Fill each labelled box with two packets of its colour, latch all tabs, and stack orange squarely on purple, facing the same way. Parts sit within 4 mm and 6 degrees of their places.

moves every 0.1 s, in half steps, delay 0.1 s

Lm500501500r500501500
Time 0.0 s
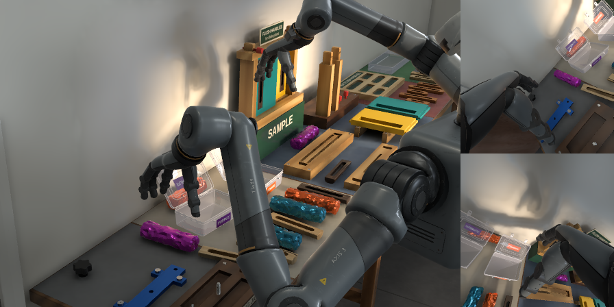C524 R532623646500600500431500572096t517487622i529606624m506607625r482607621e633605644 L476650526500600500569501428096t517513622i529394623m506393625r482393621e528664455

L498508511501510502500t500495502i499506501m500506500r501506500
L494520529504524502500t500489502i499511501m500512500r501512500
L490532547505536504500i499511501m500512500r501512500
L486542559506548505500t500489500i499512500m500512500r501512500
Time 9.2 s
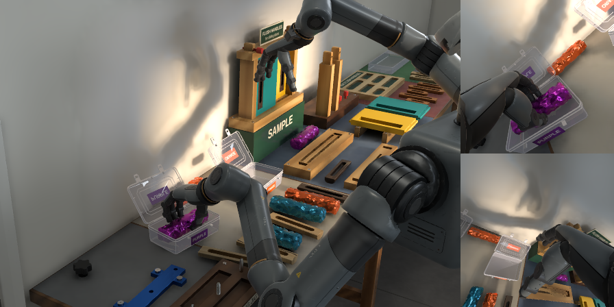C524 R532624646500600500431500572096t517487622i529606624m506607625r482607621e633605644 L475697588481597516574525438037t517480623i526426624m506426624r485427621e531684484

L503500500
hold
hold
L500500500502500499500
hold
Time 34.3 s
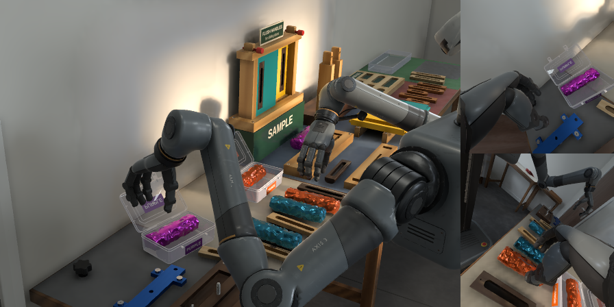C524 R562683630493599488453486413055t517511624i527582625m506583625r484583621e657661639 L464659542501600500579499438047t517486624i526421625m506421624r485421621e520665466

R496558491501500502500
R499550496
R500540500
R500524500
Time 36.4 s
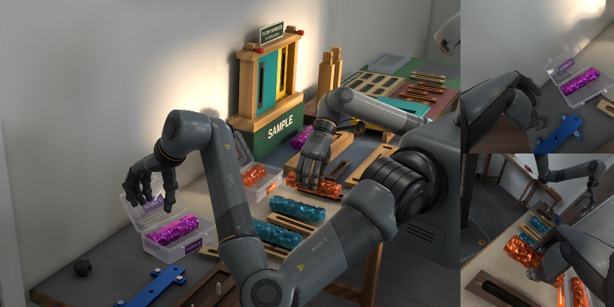C524 R560689630492599489452486414039t517519623i526575625m506575624r485573621e657662638 L464659542501600500579499438047t517486624i526421625m506421624r485421621e520665466

R463486524504562505500
R462492523504562505500
R461496521504564505500
R460498519505564504500
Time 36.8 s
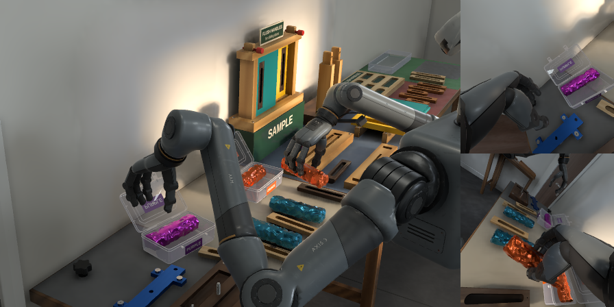C524 R553681636486599495420486442039t517519624i526574625m506575625r485573621e661662638 L464659542501600500579499438047t517486624i526421625m506421624r485421621e520665466

R459498518505562504500
R456500517505564504500
R456500517507564503500
R456498517507564503500
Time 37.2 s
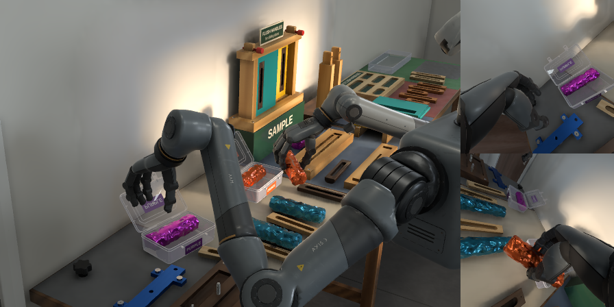C524 R546681640484599504403486479039t517519624i526574625m506575625r485573621e660665636 L464659542501600500579499438047t517486624i526421625m506421624r485421621e520665466

R457498519506564501500
R457498519507562500500
R463498514507552500500
R473500510504538499500
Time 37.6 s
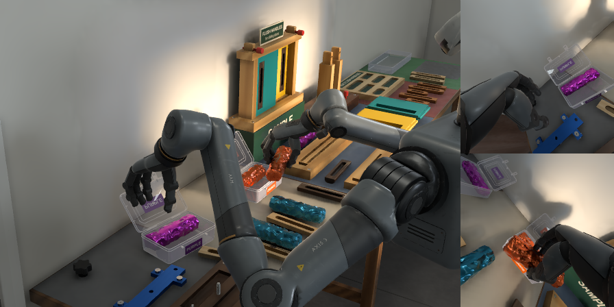C524 R536680646489598515406485530039t517519624i526574625m506575625r485573621e649669634 L464659542501600500579499438047t517486624i526421625m506421624r485421621e520665466

R485500506503522500500
hold
hold
hold
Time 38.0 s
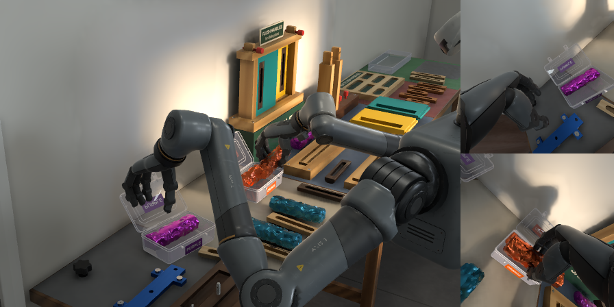C524 R532680647492598519413484547039t517519624i526574625m506575625r485573621e642670632 L464659542501600500579499438047t517486624i526421625m506421624r485421621e520665466

hold
hold
R484522509
R470542517497500500500
R472548513
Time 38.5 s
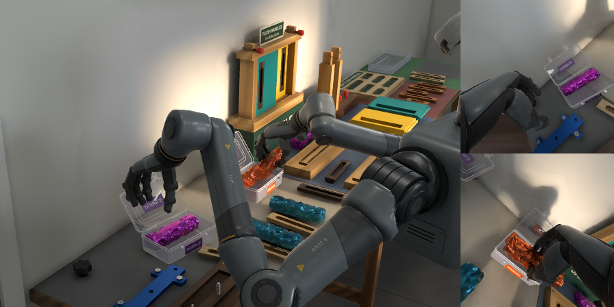C524 R531682648492598519413484546039t517519624i526574625m506575625r485573621e641670632 L464659542501600500579499438047t517486624i526421625m506421624r485421621e520665466

R485542506
R492526496501500502500t502510498m500497499
R496508491500500503500
R499502496489500508500
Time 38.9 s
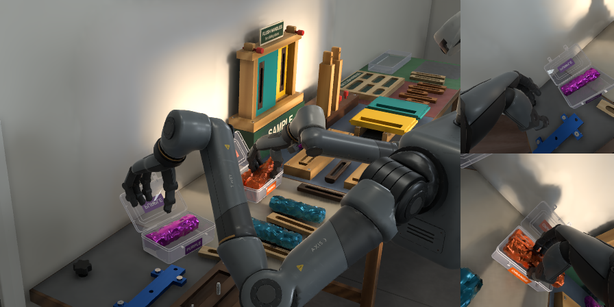C524 R526691649492598518413485547039t517519624i526574624m506575625r485573621e639672630 L464659542501600500579499438047t517486624i526421625m506421624r485421621e520665466

R502506503479500512500
R504504505484500509500
hold
hold
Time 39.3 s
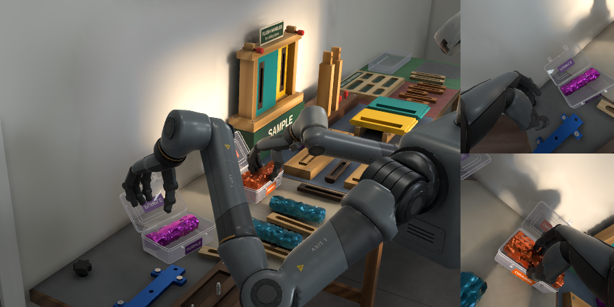C524 R526692649486599508414484548039t518519623i526574625m506574625r485573621e641674629 L464659542501600500579499438047t517486624i526421625m506421624r485421621e520665466

hold
hold
R500500500t500508499i500496499
Rt500503500i500499500m500499500
Rt500499500i500501500m500501500r500501500
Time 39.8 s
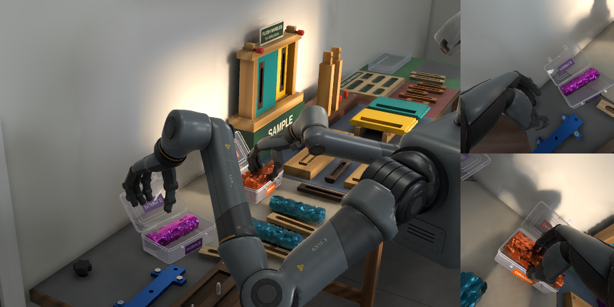C524 R526692649486599508414484548039t517519623i526575624m506574624r485573621e641674629 L464659542501600500579499438047t517486624i526421625m506421624r485421621e520665466

Rt500499500i500501500m500502500r500502500
Rt500498500i500502500m500502500r500503500
Rt500497500i500503500m500503500r500503500
Rt500494500i501506500m500506500r499507500
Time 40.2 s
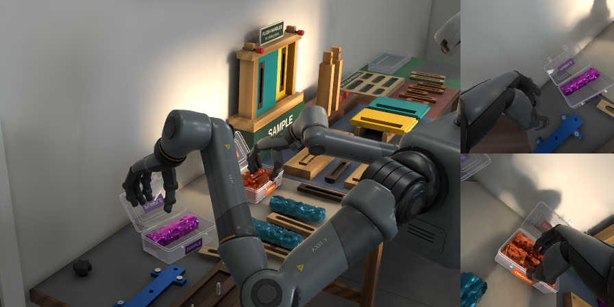C524 R526692649486599508414484548041t517518623i526576624m506576625r485575621e641674629 L464659542501600500579499438047t517486624i526421625m506421624r485421621e520665466

Rt500489500i501511500m500511500r499512500
Rt500485500i501515500m500515500r499516500
Rt500486500i501513500m500513500r499514500
hold
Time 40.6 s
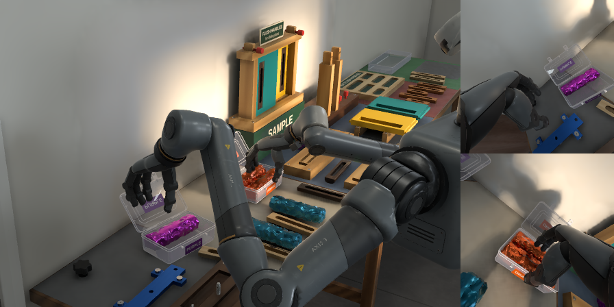C524 R526692649486599508414484548062t517508624i527587625m506587625r484587621e641674629 L464659542501600500579499438047t517486624i526421625m506421624r485421621e520665466

Rm500504500
hold
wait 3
R500496500
R500476500
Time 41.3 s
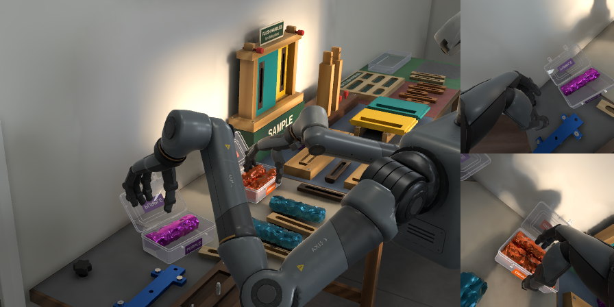C524 R526692649486599508414484548080t517498624i528594625m506595625r483595621e641674629 L464659542501600500579499438047t517486624i526421625m506421624r485421621e520665466

R498450501
R489426505498500497500
R477416512495502494500
R456416522493502487500
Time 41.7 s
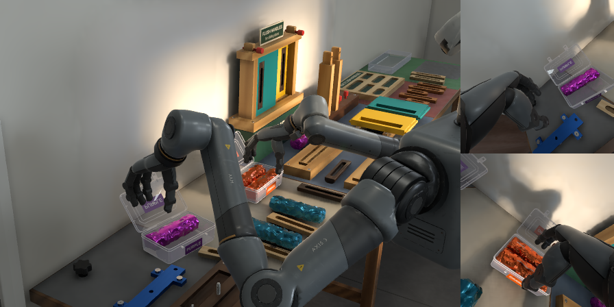C524 R525682649487599507414485548080t517498624i528594625m506595625r483595621e638670631 L464659542501600500579499438047t517486624i526421625m506421624r485421621e520665466

R443426527493502483500
R444440526492502486500
R460456519495502489500
R480476510
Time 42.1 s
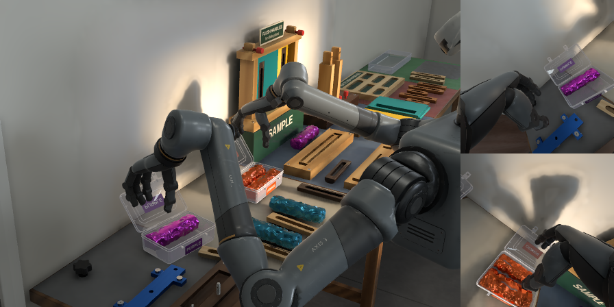C524 R515667654497600502414497550080t517498624i528594625m506595625r483595621e621656633 L463659542501600500579499438047t517486624i526421625m506421624r485421621e520665466

R495490504
R501500502500500500500
hold
hold
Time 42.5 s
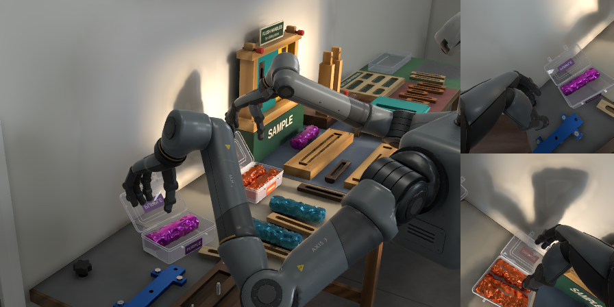C524 R513663655500600501414499550080t517498624i528594625m506595625r483595621e617652633 L464659542501600500579499438047t517486624i526421625m506421624r485421621e520665466

Ri500501500
Rt500496499i501506498m500502499
Rt499484496i502518493m500512496r499507498
Rt499473490i503528487m500520493r498517494
Rt500471486i503528485m500527488r497529487
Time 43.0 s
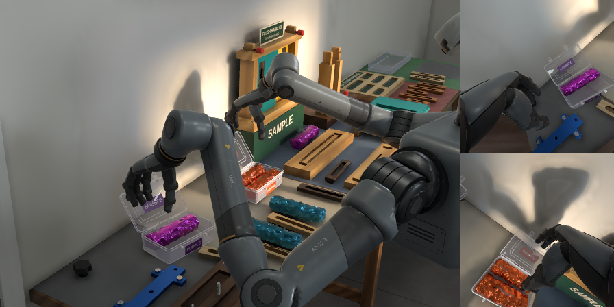C524 R513663655500600501414500550084t517497623i528597624m506596624r483595621e617652633 L464659542501600500579499438047t517486624i526421625m506421624r485421621e520665466

Rt501479486i502519488m500525487r497528485
Rm500517490
Rm500509494r499509494
Ri500501499
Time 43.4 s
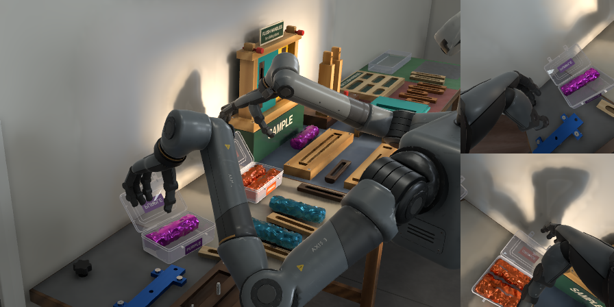C524 R513663655500600501414499550096t517465608i532629607m506628610r480627606e617652633 L464659542501600500579499438047t517486624i526421625m506421624r485421621e520665466

R498502501t500502501i500497503m500496503r500498502
R487512507t500506506i499491507m500490508r501491507
R474522512t500512509i499488510m500487510r501488510
R467528516500502500500t500511508i499489508m500489508r501489509
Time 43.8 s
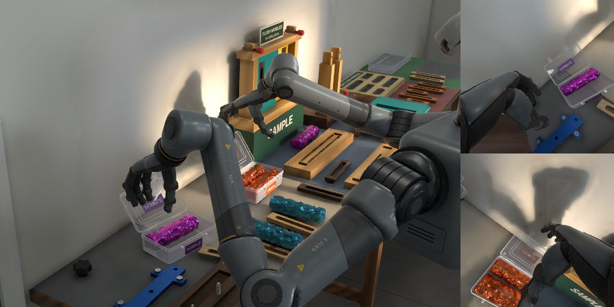C524 R512664656500600501414499551096t517464607i532628608m506629610r480629606e616652633 L464659542501600500579499438047t517486624i526421625m506421624r485421621e520665466

R470530517t500505504i499495504m500495504r501495504
R481536509i500496502m500497502r500496502
R497544502e508514497
R506548498t500501500e514520499
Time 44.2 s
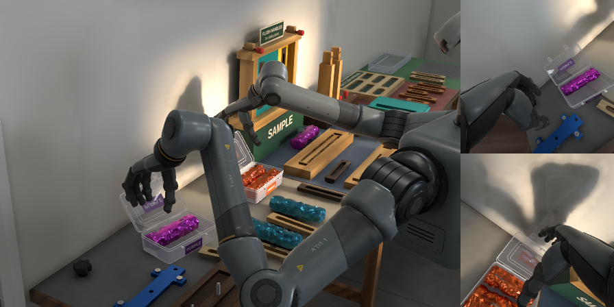C524 R506670659500600500414500551096t517475616i530617617m506617619r481618615e612651630 L463659542501600500579499438047t517486624i526421625m506421624r485421621e520665466

R508540497t500502500e514520499
R516518491t500503500
R524492485t499504502i500497501m500498500
R529480482t499511504i500493503m500494502r501494504
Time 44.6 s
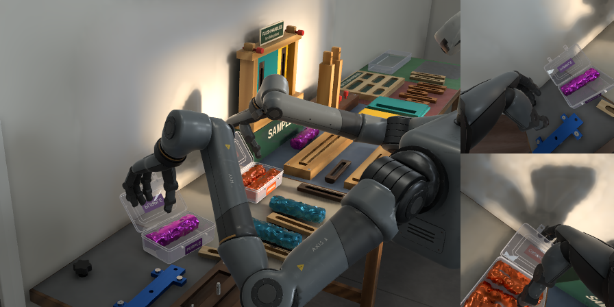C524 R507679658500600501414499551096t517477617i530615618m506616619r481616616e615655630 L464659542501600500579499438047t517486624i526421625m506421624r485421621e520665466

R533478481t499500500i500500501m500501500r500500501
R546482474t500498499i500502500m500502500r500501500
R559484465i500504499
R568494458
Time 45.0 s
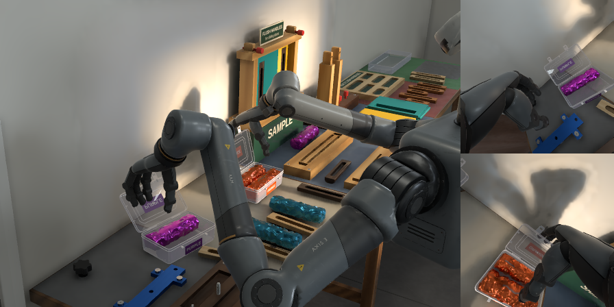C524 R515675653499600501414499551096t516481618i530614619m506615620r481614617e622658632 L464659542501600500579499438047t517486624i526421625m506421624r485421621e520665466

R571506458
R566524462i500499500
R560538464
R551550468
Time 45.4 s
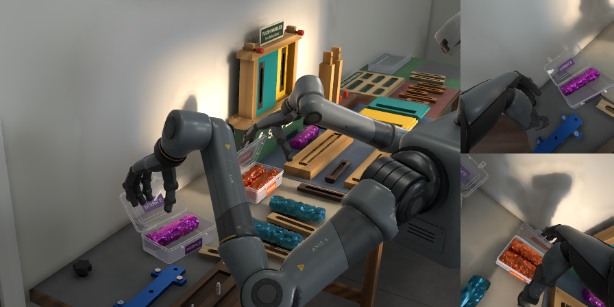C524 R529676645499600501414498551096t517478617i530615618m506616620r481616616e634666633 L464659542501600500579499438047t517486624i526421625m506421624r485421621e520665466

R543554474e552528490
R530552480e541520492
R521546488
R513536493
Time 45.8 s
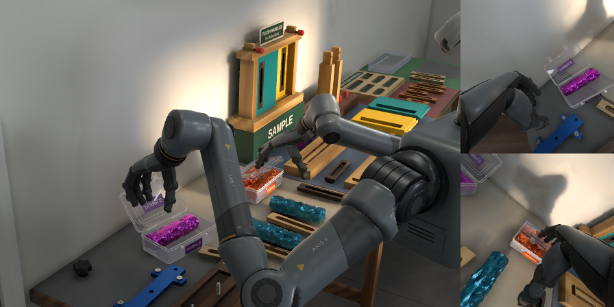C524 R539687639499600501414499551096t517478617i530615618m506616620r481616616e645672631 L464659542501600500579499438047t517486624i526421625m506421624r485421621e520665466

R504524499498500501500
R492496513498500504500
R480472530494500509500
R470474551490500517500
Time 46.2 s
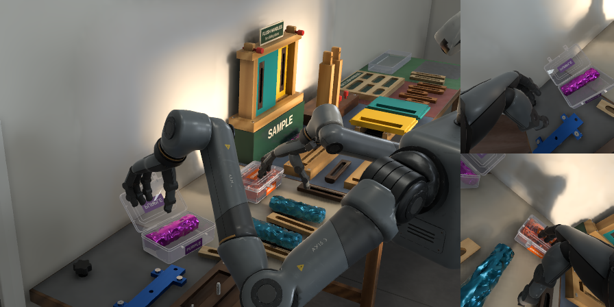C524 R540692638499600500414499551096t517478617i530615618m506616620r481616616e647674629 L464659542501600500579499438047t517486624i526421625m506421624r485421621e520665466

R468492565485500523500
R469500572484498529500
R470502571484496529500
R475502560486498525500
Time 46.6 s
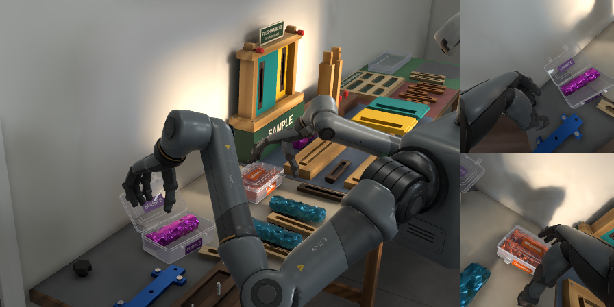C524 R532688651483598490415490551096t517478617i530615618m506616620r481616616e647673630 L464659542501600500579499438047t517486624i526421625m506421624r485421621e520665466

R480500544490498520500
R489500523
hold
R500500500
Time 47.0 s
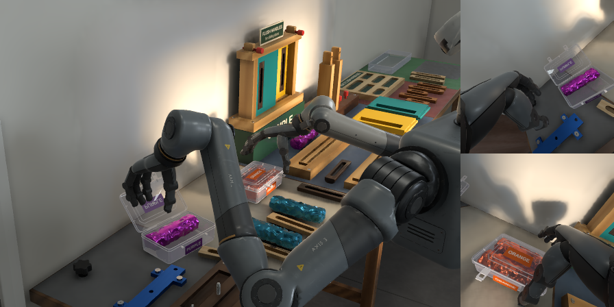C524 R528688661470594482415483550096t517478617i530615618m506616620r481616616e646673630 L464659542501600500579499438047t517486624i526421625m506421624r485421621e520665466

hold
R500504500
R498518501
R498534501
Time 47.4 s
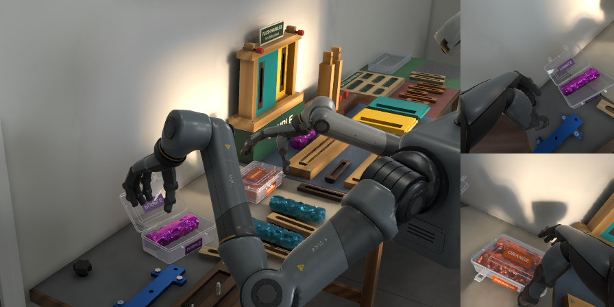C524 R527689661470594482416482550096t517478617i530615618m506616620r481616616e646673630 L464659542501600500579499438047t517486624i526421625m506421624r485421621e520665466

R498544501
R500542503
R500524503
R500508500
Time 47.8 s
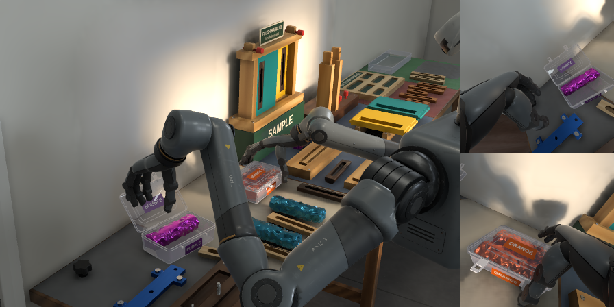C524 R527697662470594482415482550096t517478617i530615618m506616620r481616616e646675628 L464659542501600500579499438047t517486624i526421625m506421624r485421621e520665466

hold
hold
Rt500502501i500498502m500496502r500496502
Rt500507504i499492505m500491505r501491505
Rt500510505i499489506m500489505r501489504
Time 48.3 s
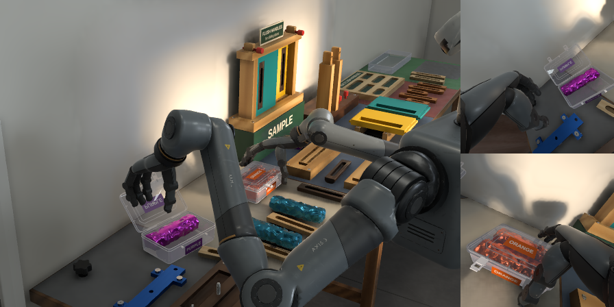C524 R527698662470594483416482550096t517479617i530614619m506614621r481614617e646676628 L464659542501600500579499438047t517486624i526421625m506421624r485421621e520665466

Rt500508504i499491504m500495503r501495503
Rt500492496i500497501m500495501r500501500
Rt500519505i499490503m500497500r500500501
Rt501537507i499481505m500492501r500495502
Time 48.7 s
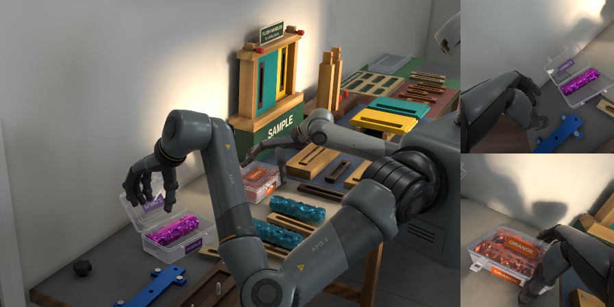C524 R527697662470594483416482550096t517480619i529609622m506607624r482609620e646676628 L464659542501600500579499438047t517486624i526421625m506421624r485421621e520665466

Rt501552506i498475506m500490501r501492502
Rt502546504i498474506m500489501r501491502
Ri498472506m500487501r501490502
Rt502542503i498472506m500486501r500492502
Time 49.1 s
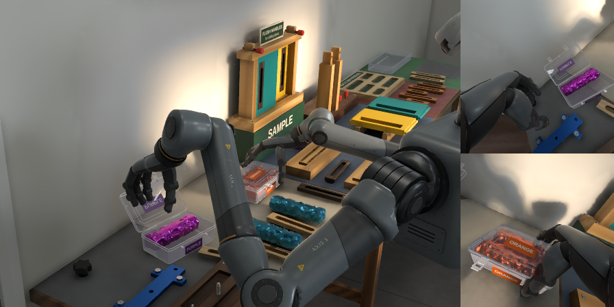C524 R527697662469594483416482550096t516488622i529609622m506607624r482608620e646676628 L464659542501600500579499438047t517486624i526421625m506421624r485421621e520665466

Ri498472506
hold
Rt501534504i499478505m500490501r500495502
Rt501525504i499483505m500492501r500496501
Rt500516504i499488504m500495501r500497501
Rt500505502i500496502m500498501r500498501
Rt500499500i500499500m500499500r500499500
Rt500501500i500501499m500500499r500500499
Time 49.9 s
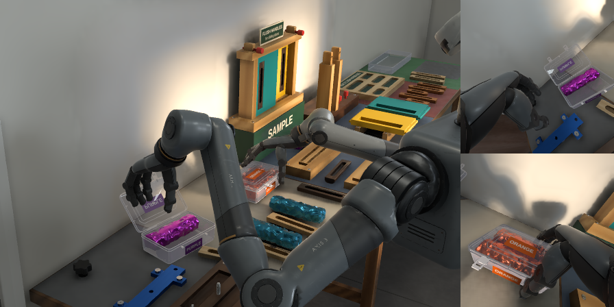C524 R527697662469593482416482550096t517487621i529610622m506608624r482610620e646676628 L464659542501600500579499438047t517486624i526421625m506421624r485421621e520665466

Rt500502501i500502499m500501499r500501499
Rt500501500i501505497m500502498r500502499
Rt500497499i501508495m500506496r499506497
R500500500500498500500t500491495i501512492m500510493r499509494
R498500501t500490493i501507492m500509494r499508494
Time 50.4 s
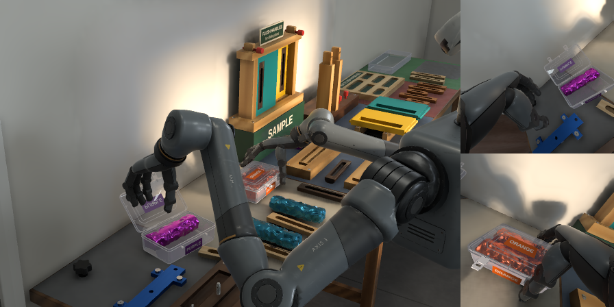C524 R527698662470594483415482550096t517482620i530613620m506612621r481614617e646676628 L464659542501600500579499438047t517486624i526421625m506421624r485421621e520665466

R498498501500500500500t500494496i501505495m500504498r500504497
R500494500t501501499i500499499m500499501r500500501
R500474500t501500500i500497502m500497502r500497502
R496456495t500501500r500496503
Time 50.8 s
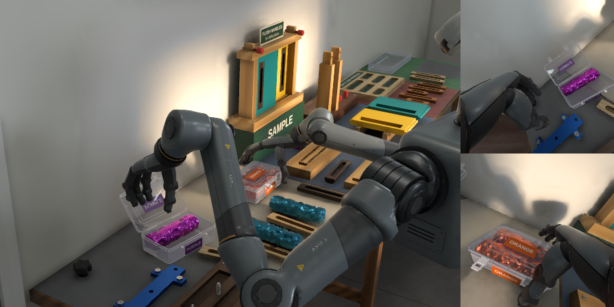C524 R527697662470594482415482550096t517478617i531619615m506618618r481620614e646675628 L464659542501600500579499438047t517486624i526421625m506421624r485421621e520665466

R482458469t500499500m500499501
R465474441i500499501
R453488425
R454498427
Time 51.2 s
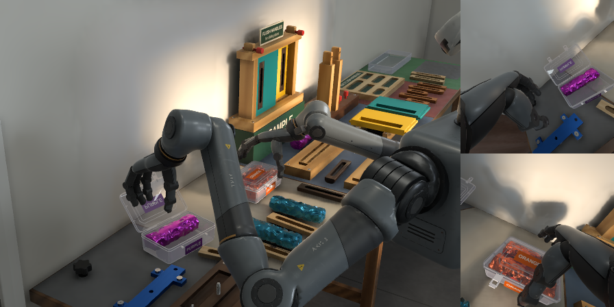C524 R522689653470594482415482550096t517478617i530616618m506616619r481616616e643675628 L464659542501600500579499438047t517486624i526421625m506421624r485421621e520665466

R471514450
R488530477
R498540494
R500538500
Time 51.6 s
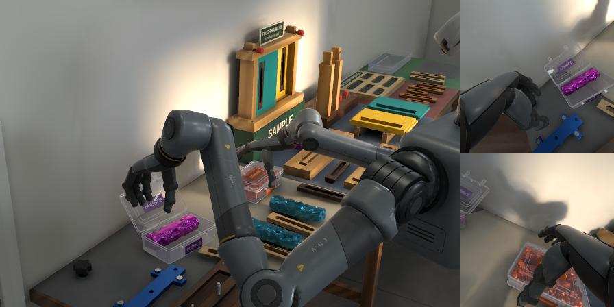C524 R516693644470594482415482550096t517478617i530615618m506616619r481616616e638677624 L464659542501600500579499438047t517486624i526421625m506421624r485421621e520665466

R501524502
hold
hold
hold
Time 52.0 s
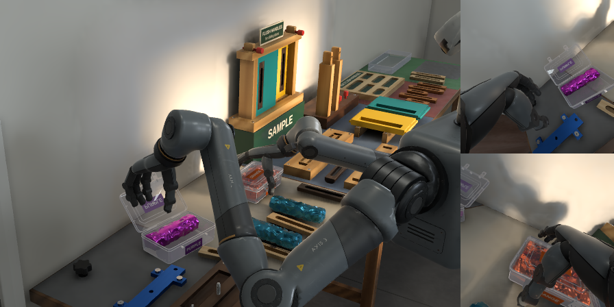C524 R517698644470594482415482550096t517478617i530615618m506616619r481616616e638679623 L464659542501600500579499438047t517486624i526421625m506421624r485421621e520665466

Rt500505503i499494504m500494504r501494504
Rt500511505i499489506m500489505r501488505
Rt500511505i499491505m500489505r501494503
Rt500494497i499492503m500495502r501494502
Ri500497501m500501500r500501500
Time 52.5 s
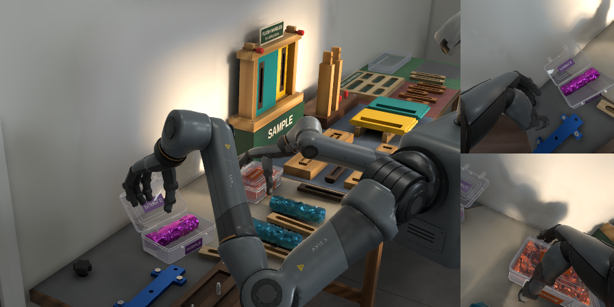C524 R517698645470594482415482550096t517482619i529610622m506609623r482609620e638679623 L464659542501600500579499438047t517486624i526421625m506421624r485421621e520665466

Rt500508502i499490503m500498500r500499500
Rt500527508i499482505m500492501r500494502
Rt500540508i498475505m500487501r500495502
Ri498474505r501492502
